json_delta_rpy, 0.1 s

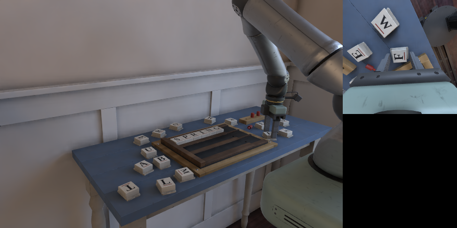R 398 -235 827, 0 0 -100, -87 49 0, 54. Base. Camera -154 639 1212, 78 -55 -31, -57 -82 1

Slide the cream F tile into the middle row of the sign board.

{"arm": {"position": {"x": -0.1, "y": 1.0, "z": -0.6}}}
